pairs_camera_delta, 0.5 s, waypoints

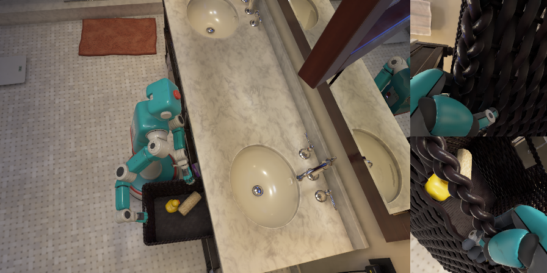R -311 413 1451, -6 44 89, 99 -12 13, 0, tips 9 44 74, 13 26 79, 3 23 77, -8 28 80, -18 32 72. L -82 242 1537, 37 59 72, -6 -76 65, 7, tips 10 -23 81, 13 -40 83, 3 -40 83, -9 -40 80, -18 -41 72. Camera 1679, 9 -43 -90

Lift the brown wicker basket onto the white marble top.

R: position x=-57 y=+16 z=+3 rotation rx=-1.6 ry=-3.5 rz=+3.4 thumb thumb_x=+5 thumb_y=+12 thumb_z=-9 index index_x=-1 index_y=-14 index_z=-10 middle middle_x=+0 middle_y=-3 middle_z=-2 ring ring_x=+0 ring_y=+1 ring_z=+0 little little_x=+0 little_y=-3 little_z=-1 | L: position x=+3 y=+6 z=+0 rotation rx=-0.1 ry=-0.1 rz=+0.0 grip=-1 thumb thumb_x=+0 thumb_y=-1 thumb_z=+0 index index_x=+0 index_y=+1 index_z=+0 middle middle_x=+0 middle_y=+0 middle_z=+0 ring ring_x=+0 ring_y=+1 ring_z=+0 little little_x=+0 little_y=+1 little_z=+0
